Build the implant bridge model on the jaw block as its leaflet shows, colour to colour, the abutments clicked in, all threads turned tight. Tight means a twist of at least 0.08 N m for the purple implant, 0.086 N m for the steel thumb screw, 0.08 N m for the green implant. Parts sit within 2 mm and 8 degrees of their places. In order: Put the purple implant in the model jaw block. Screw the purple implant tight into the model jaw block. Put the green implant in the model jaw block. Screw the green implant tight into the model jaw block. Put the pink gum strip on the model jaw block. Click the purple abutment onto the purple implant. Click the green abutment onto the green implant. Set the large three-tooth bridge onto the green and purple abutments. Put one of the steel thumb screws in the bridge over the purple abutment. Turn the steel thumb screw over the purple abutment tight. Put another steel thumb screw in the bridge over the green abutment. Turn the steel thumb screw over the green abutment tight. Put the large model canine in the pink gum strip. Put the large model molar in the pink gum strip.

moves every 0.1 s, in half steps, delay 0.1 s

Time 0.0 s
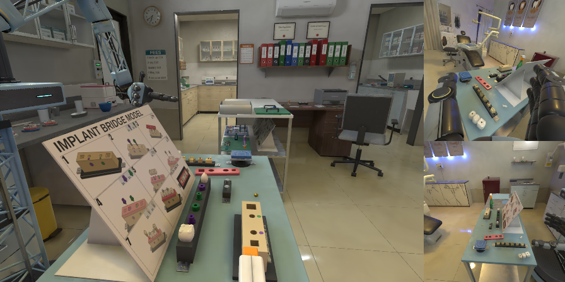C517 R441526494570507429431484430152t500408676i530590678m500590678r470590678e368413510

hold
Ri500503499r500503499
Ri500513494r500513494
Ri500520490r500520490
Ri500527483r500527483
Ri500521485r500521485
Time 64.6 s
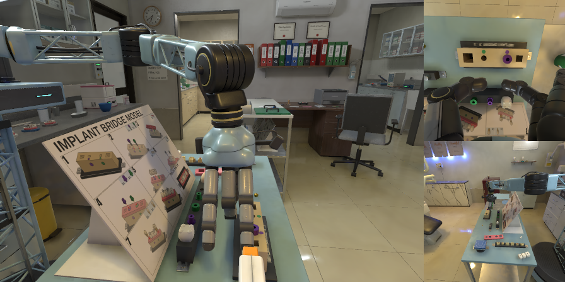C517 R510568355507600498491498400027t500474658i530623658m500524660r470624657e442480450

R477498520494430502500e492498528
R479500518494430502500e492498525
R480500520494430502500e491496526
R477502520495430504500e493502522
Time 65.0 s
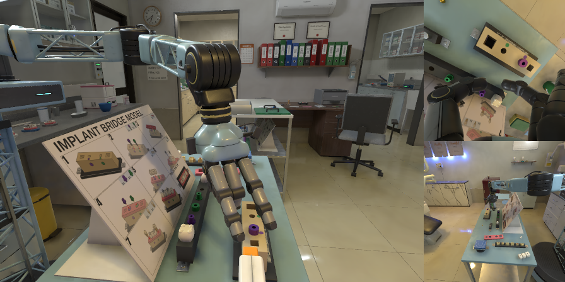C517 R506568359508600498542494410027t500474658i530625657m500524660r470625657e440479457

R479498518495430504500e491494523
R477500520495430504500e491496523
R477504520495430504500e491502523
R479504518497430505500e491500521
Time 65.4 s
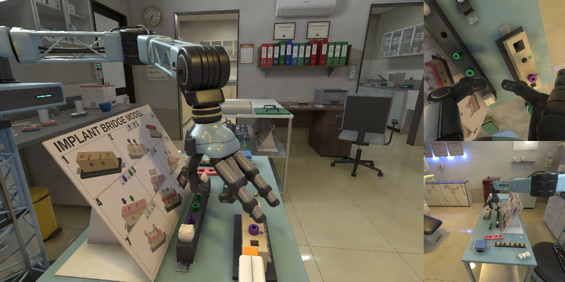C517 R501568363507600498582493444027t500474658i530625657m500524660r470625657e438479462

R477504520498432507500e495502515
R476506518498432507500e493502516
R476506521500430506500e493500516
R475510524501430507500e493510516
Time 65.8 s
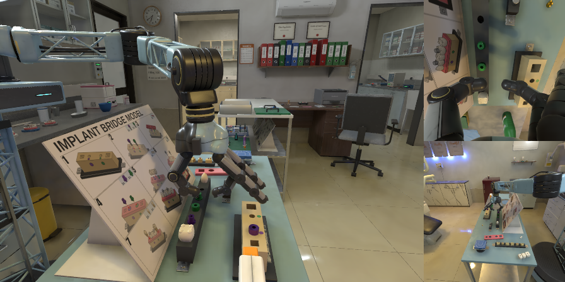C517 R496570367504600499600496493027t500474658i530625657m500524660r470625657e436479466

R479508521500436506500e496504517
R480516517500446506500e495508512
R485518513500462503500e496506514
R491516508500476503500e498508507
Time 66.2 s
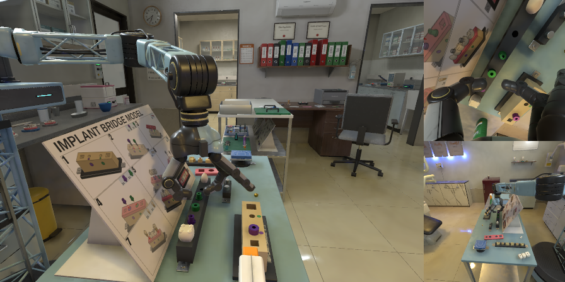C517 R491572372501600500593499537027t500474658i530625657m500524660r470625657e435480470

R493512504
hold
hold
hold
R500512497
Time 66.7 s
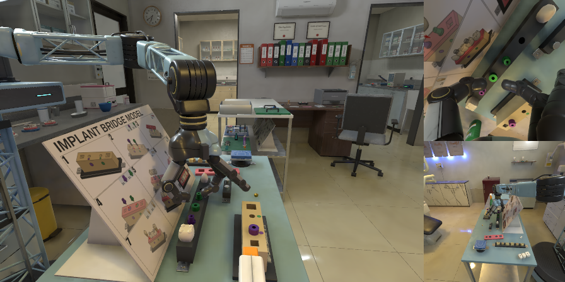C517 R490574372500600500590500544027t500474658i530625657m500524660r470625657e434481471

R500524494
R499526496
R499520498
R500512500e503512500
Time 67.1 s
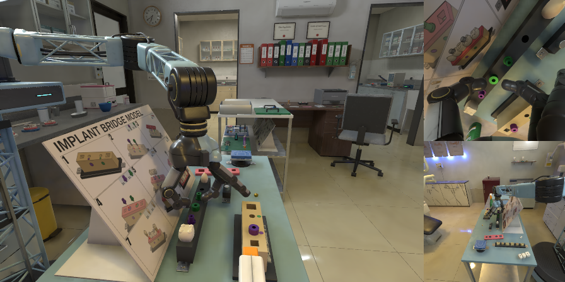C517 R490578372500600500590500543027t500474658i530625657m500524660r470625657e435483470

hold
hold
hold
Rt500502499m500499500
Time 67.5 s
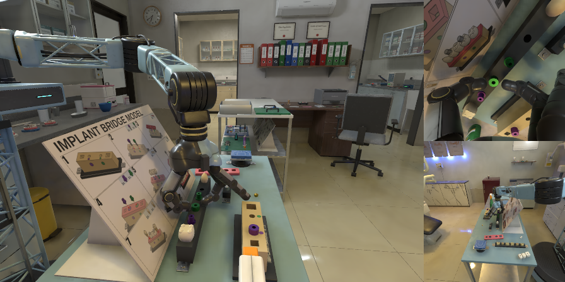C517 R490579372500600500590500543027t500474658i530625657m500524660r470625657e435484470

R500502500t500505499m500495500
Rt500505500
Rm500495500
Rt500503500m500495500
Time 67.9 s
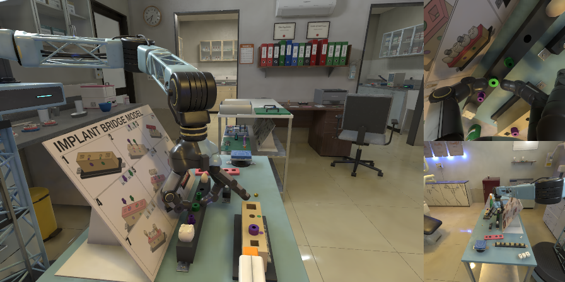C517 R490580372500600500590500543020t500477658i530625657m500520660r470625657e435485470

Rt500503500m500495500
Rt500499500m500495500
Rt500500499i500499501m500498499
Rt500502498i500495504m500496497r500496503
